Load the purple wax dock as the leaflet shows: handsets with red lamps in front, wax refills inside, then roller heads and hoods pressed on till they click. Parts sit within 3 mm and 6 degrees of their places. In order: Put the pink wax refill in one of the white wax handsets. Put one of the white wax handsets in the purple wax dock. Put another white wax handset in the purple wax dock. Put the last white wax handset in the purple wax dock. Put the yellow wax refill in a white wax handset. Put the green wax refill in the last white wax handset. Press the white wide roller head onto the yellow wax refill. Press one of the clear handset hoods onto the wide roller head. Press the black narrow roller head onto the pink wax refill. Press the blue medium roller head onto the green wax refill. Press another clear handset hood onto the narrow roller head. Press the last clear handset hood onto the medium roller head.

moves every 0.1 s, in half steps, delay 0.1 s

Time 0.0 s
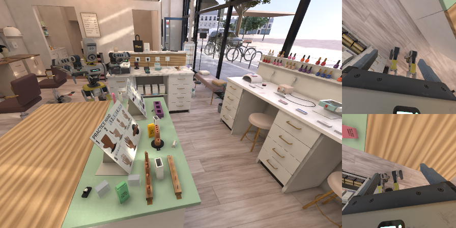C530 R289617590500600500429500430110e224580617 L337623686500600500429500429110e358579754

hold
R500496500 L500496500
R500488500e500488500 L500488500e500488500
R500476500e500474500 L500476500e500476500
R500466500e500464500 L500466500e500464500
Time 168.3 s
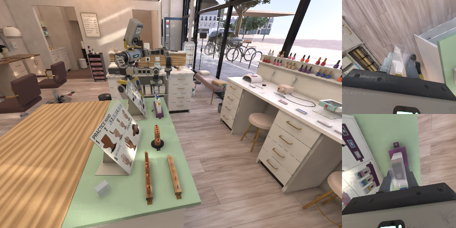C530 R470640583500600500598500519033e398582580 L497634697500600500452500413033e481564766

R500496500
hold
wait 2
R500504500
R500510500500500500519
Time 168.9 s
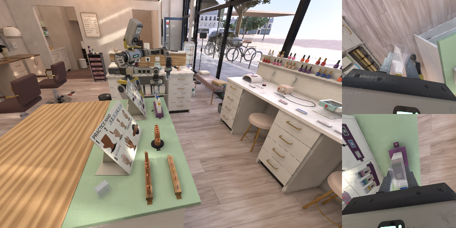C530 R470639583500600500598500519033e398582580 L497634697500600500452500413033e481563766

hold
hold
R498502501
R500500500
R500488500
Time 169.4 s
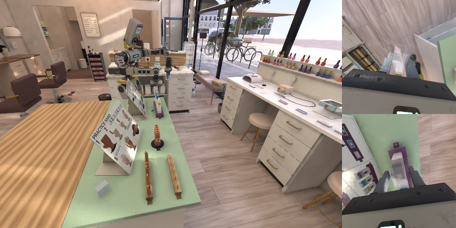C530 R470640583500600500598500519052e398583580 L497634697500600500452500413033e481564766

R500470500
R498446501
R496430501
R481442506
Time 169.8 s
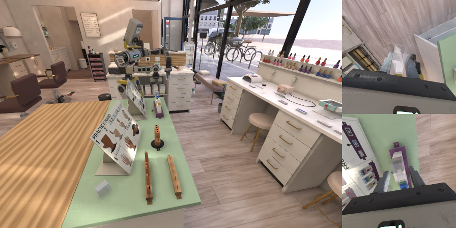C530 R470632583500600500598500519052e397581580 L497634697500600500452500413033e481564766

R465466515
R446484521
R438496523
R446502521
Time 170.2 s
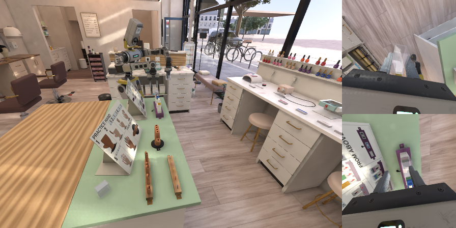C530 R459625587501600500598500519052e388578576 L497634697500600500452500413033e481564766

R465502515
R484500509
hold
R500500500
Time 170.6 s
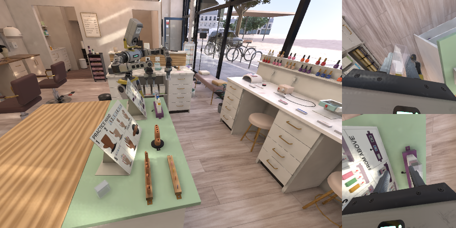C530 R455625589500600500598500519052e384577575 L497634697500600500452500413033e481564766

hold
B500500501
B500500507
B500500520
B500500535
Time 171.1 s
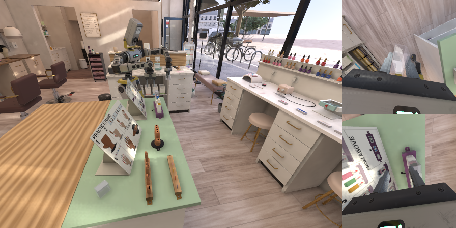C530 R456625590500600500598500520052e385577575 L497634699500600500453500412033e481564766

R503500503 L500500503 B500500548
L500500503 B500500558
L500500503 B500500566
B500500572
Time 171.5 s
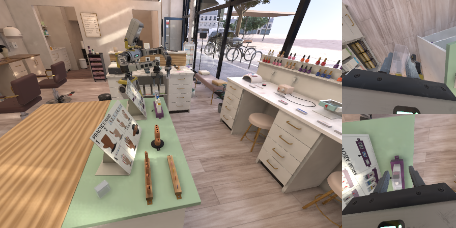C530 R473625603500600500594500535052e402578577 L497634717500600500467500406033e472563780

R501500502 B500500575
B500500574
B500500570
L500500500 B500500564
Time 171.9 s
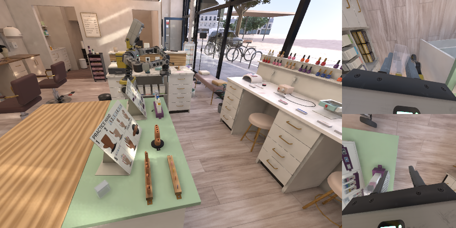C530 R494625630500600500582500557052e435578589 L490634746500600500490500400033e448564803

B500500555
R500500497 B500500543
B500500530
R499500496 L500500497 B500500516
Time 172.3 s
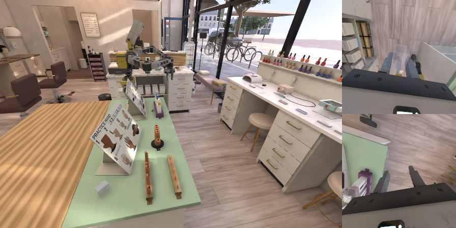C530 R503625646500600500574500567052e450578598 L483634761500600500504500400033e433564812

B504500510
L502500496 B515500520
L503500500 B529501538
B538502552
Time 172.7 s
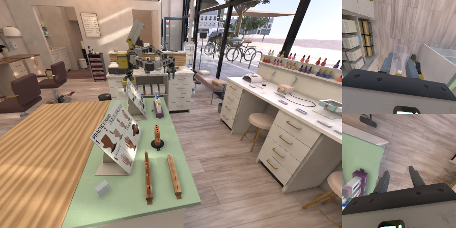C530 R512625655501600500570499572052e462577604 L484634768500600500511500401033e433564816

R504502505 L502502506 B540502555
L498500501 B534501547
B522501530
hold
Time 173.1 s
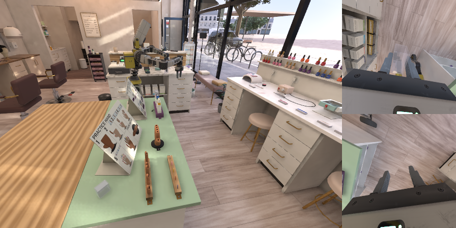C530 R532626678500600500559500581052e489578620 L489635787500600500524500403033e431564826

R496498495 L499496496 B502500498
B503500493
L502500499 B508500491
B513500489
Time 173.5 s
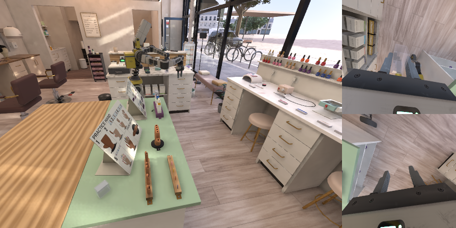C530 R532625677500600500560500580052e489577620 L491634786500600500523500403033e432564826

B517500487
R500500500 B521500484
B524499481
B527499478
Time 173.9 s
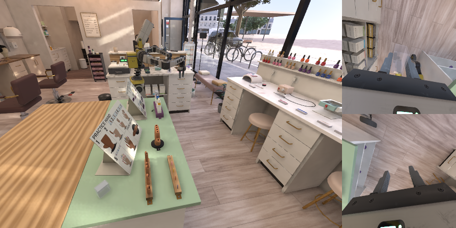C530 R538625674500600500563500577052e492578618 L501634784500600500519500402033e443564827

L502500499 B530499475
R500500497 B533499472
B536499470
B539499468
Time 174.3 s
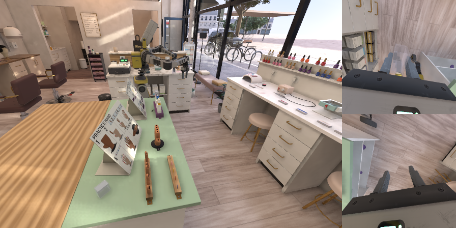C530 R547625667500600500569500572052e497577616 L519634780500600500511500401033e464564827

B542499465
B545499462
B548498460
L502500499 B551498458
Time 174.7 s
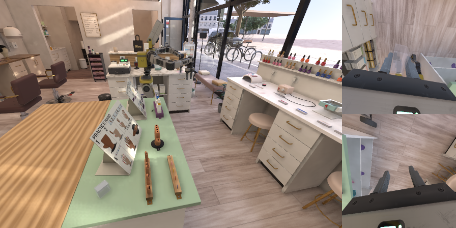C530 R559625657500600500576500564052e503577611 L544634772500600500500500400033e492564825

B554498456
B556498453
B558497451
B560497449
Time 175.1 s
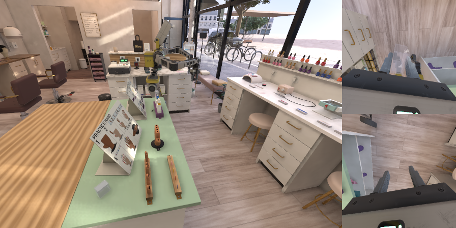C530 R573625642500600500584500554052e511577605 L573634759500600500487500401033e529564818

B563497448
B565497446
B567497445
B568496443
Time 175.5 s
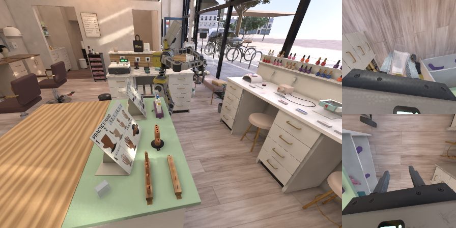C530 R588625620500600500593500538052e521577593 L609634735500600500469500405033e580564799

B570496442
B571496440
B573496439
B574496439
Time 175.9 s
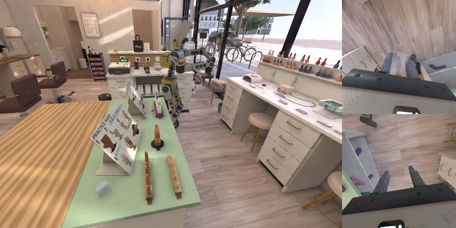C530 R598625596500600500598500521052e528577581 L640634705500600500453500412033e623564773

R499500498 B575496438
B575496437
B576495436
L499500498 B577495436
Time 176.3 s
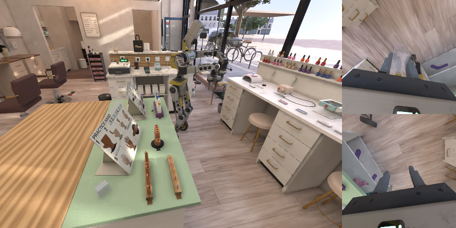C530 R605625569500600500600500502052e533577568 L666634668500600500437500422033e662564739

B578495435
B578496435
B578496435
B577495435
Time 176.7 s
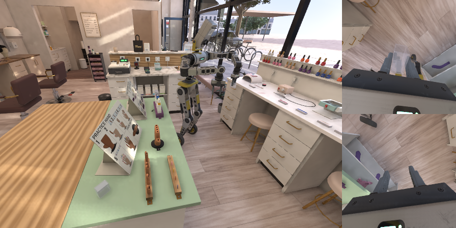C530 R606625540500600500598500483052e535577553 L685634626500600500423500436033e695564696

B577495436
B577496436
B577496436
B576495437
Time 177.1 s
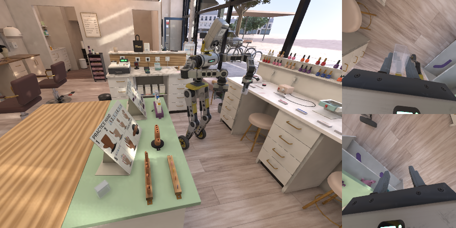C530 R602625515500600500594500466052e535577542 L695634587500600500414500449033e713564660

B575495438
B573496438
B572496439
B571496440
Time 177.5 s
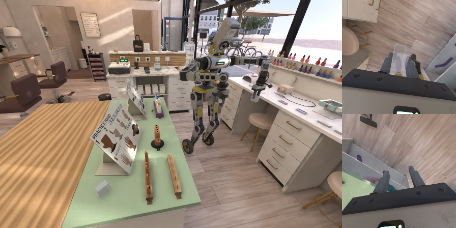C530 R592625486500600500585500447052e531577524 L697634537500600500405500468033e732564598

B570496442
B569497443
B567497445
B565497446
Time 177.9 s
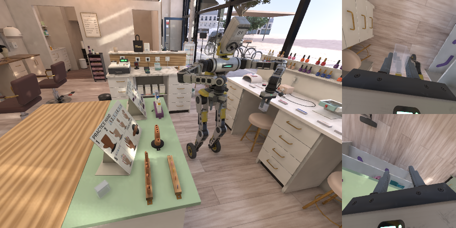C530 R581625466500600500576500435052e527577515 L693634501500600500401500483033e736564562

B562497448
B560497449
B558497451
B556498453
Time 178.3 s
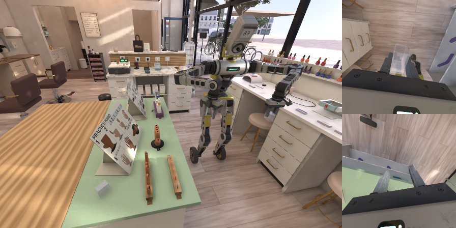C530 R565625447500600500564500423052e519577502 L681634461500600500400500500033e733564508

B554498456
B551498458
B548498460
R500500500 B545499462
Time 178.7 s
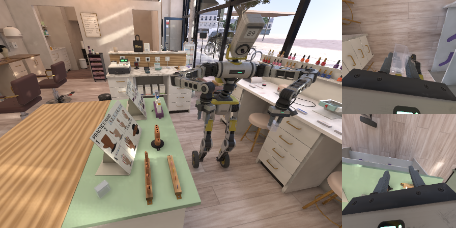C530 R551625434500600500554500416052e513577495 L668634433500600500401500513033e726564473

B542499465
B539499467
L501500502 B537499469
B534499472
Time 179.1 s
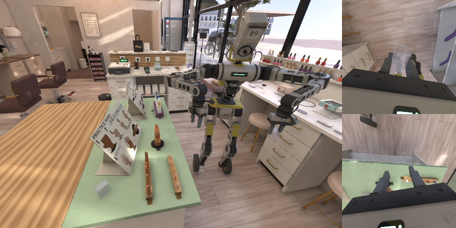C530 R541625426500600500546500411052e509577490 L657634415500600500402500522033e719564453

B530499475
B526499478
R501500502 B523500481
B520500484
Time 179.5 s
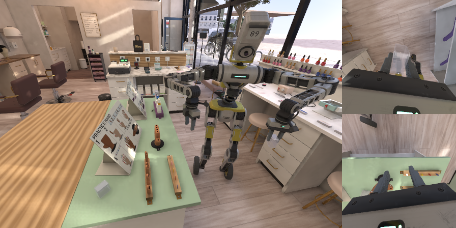C530 R531625420500600500539500408052e504577487 L647634401500600500404500529033e711564433

R502500499 L503500500 B517500486
B513500489
L500498500 B509500492
B506500495
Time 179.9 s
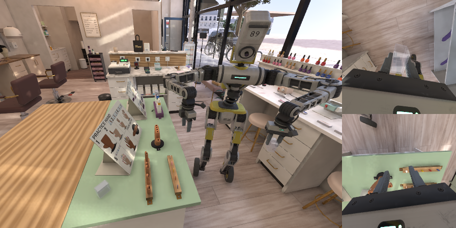C530 R526626417500600500535500407052e501578484 L641634393500600500406500533033e706564421

hold
hold
hold
hold
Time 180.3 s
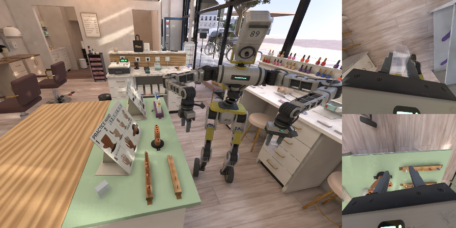C530 R526625417500600500535500406052e501578484 L640634393500600500406500533033e705564420

hold
hold
B504500500
B511500500
B520500500
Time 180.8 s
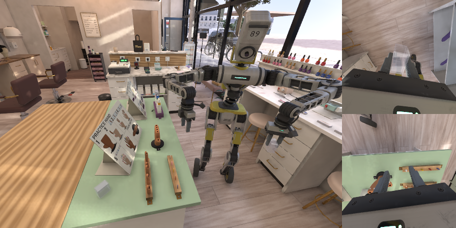C530 R526625416500600500535500406052e501578484 L640634392500600500406500533033e705564420

B529500500
B537500500
B544500500
B550500500
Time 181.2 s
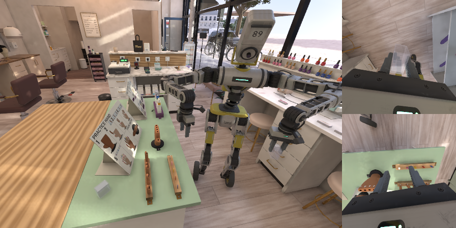C530 R523625401500600500535500406052e497577468 L637634377500600500406500533033e702564404

B556500500
B561500500
B566500500
B569500500
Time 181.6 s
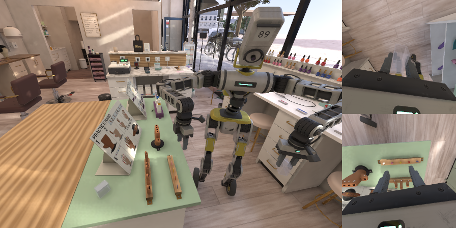C530 R518625379500600500535500406052e494577450 L632634355500600500406500533033e698564386

B571500499
B571500499
B571500500
B570500500
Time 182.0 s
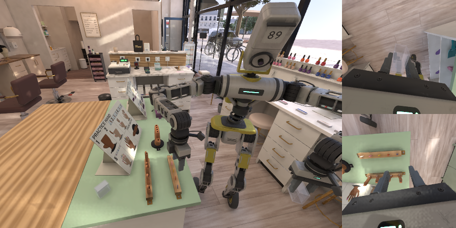C530 R511625349500600500535500406052e487578420 L626634325500600500406500533033e691564356

B568500500
B565500500
B560500500
B555500500
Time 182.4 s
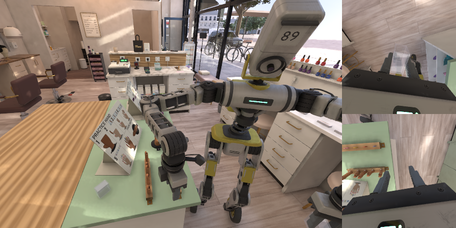C530 R505626318500600500535500406052e480577385 L619634294500600500406500533033e684564321

B549500500
B542500500
B535500500
B527500500
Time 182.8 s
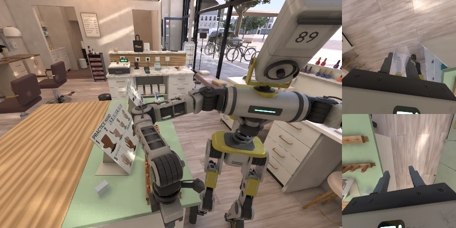C530 R501626299500600500535500406052e476578367 L615634275500600500406500533033e680564303

B519500500
B510500500
hold
hold
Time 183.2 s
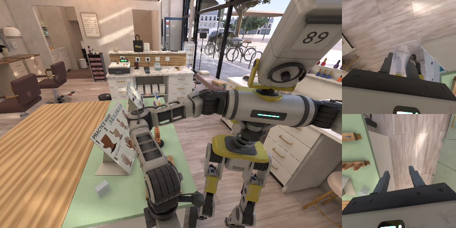C530 R500626294500600500535500406052e475578362 L614634270500600500406500533033e679564297

hold
hold
hold
R489500509500498500500
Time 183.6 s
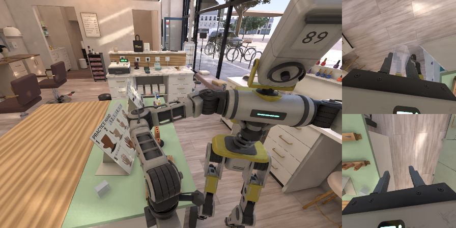C530 R500625295500600500535500406052e475578362 L614634271500600500406500533033e679564298

R473500521500494500506
R448500538500490500500
R424500556500484500500
R403506572500480500500
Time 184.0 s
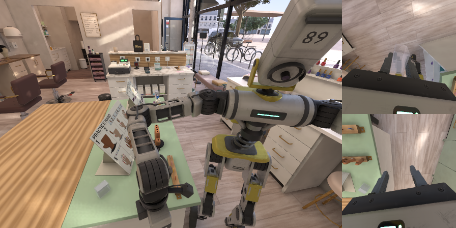C530 R492625300500600500540500408058e473577368 L614634270500600500406500533033e679564298

R391516582500478500500
R385528585500476500500
R384540586500476500500
R384552586501476502500
